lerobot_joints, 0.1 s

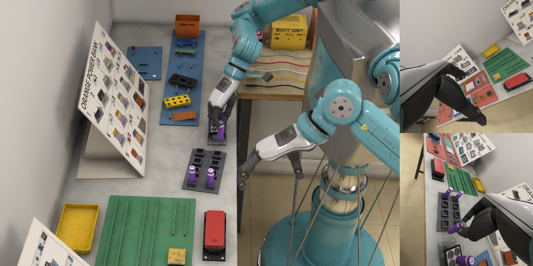R joints 50 32 -67 125 30 -80 44, 402 -44 938, 1 0 -100, 83 56 1, 5, tips 15 32 124, 16 59 125, 7 44 67. L joints 11 83 27 124 82 -89 31, 394 409 1179, 0 0 -100, -100 0 0, 96, tips 15 12 123, 21 -106 124, 4 -106 125. Torso joints 350. Base. Camera 664 1145 1997, -12 -73 -67, -99 16 1
{"right_j1.pos": 50.2, "right_j2.pos": 32.1, "right_j3.pos": -66.9, "right_j4.pos": 125.1, "right_j5.pos": 29.7, "right_j6.pos": -79.9, "right_j7.pos": 44.3, "right_grip.pos": 5, "right_thumb_x.pos": 15.3, "right_thumb_y.pos": 31.8, "right_thumb_z.pos": 123.6, "right_index_x.pos": 15.7, "right_index_y.pos": 59.2, "right_index_z.pos": 125.1, "right_middle_x.pos": 6.5, "right_middle_y.pos": 43.7, "right_middle_z.pos": 66.9, "left_j1.pos": 10.6, "left_j2.pos": 82.6, "left_j3.pos": 27.1, "left_j4.pos": 124.1, "left_j5.pos": 82.0, "left_j6.pos": -89.3, "left_j7.pos": 30.6, "left_grip.pos": 100, "left_thumb_x.pos": 15.1, "left_thumb_y.pos": 11.9, "left_thumb_z.pos": 123.1, "left_index_x.pos": 21.2, "left_index_y.pos": -105.6, "left_index_z.pos": 124.3, "left_middle_x.pos": 4.1, "left_middle_y.pos": -106.2, "left_middle_z.pos": 125.3, "t1.pos": 350.5, "forward.pos": 0.0, "left.pos": 0.0, "turn_left.pos": 0.0}

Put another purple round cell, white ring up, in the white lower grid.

{"right_j1.pos": 47.0, "right_j2.pos": 41.9, "right_j3.pos": -64.7, "right_j4.pos": 131.7, "right_j5.pos": 31.7, "right_j6.pos": -76.8, "right_j7.pos": 43.3, "right_grip.pos": 0, "right_thumb_x.pos": 17.0, "right_thumb_y.pos": 45.6, "right_thumb_z.pos": 119.1, "right_index_x.pos": 17.9, "right_index_y.pos": 46.1, "right_index_z.pos": 120.8, "right_middle_x.pos": 6.5, "right_middle_y.pos": 43.6, "right_middle_z.pos": 64.7, "left_j1.pos": 10.6, "left_j2.pos": 82.7, "left_j3.pos": 27.0, "left_j4.pos": 124.1, "left_j5.pos": 82.0, "left_j6.pos": -89.3, "left_j7.pos": 30.6, "left_grip.pos": 100, "left_thumb_x.pos": 15.1, "left_thumb_y.pos": 11.9, "left_thumb_z.pos": 123.1, "left_index_x.pos": 21.2, "left_index_y.pos": -105.6, "left_index_z.pos": 124.3, "left_middle_x.pos": 4.1, "left_middle_y.pos": -106.1, "left_middle_z.pos": 125.3, "t1.pos": 350.5, "forward.pos": -0.1, "left.pos": 0.0, "turn_left.pos": 0.0}
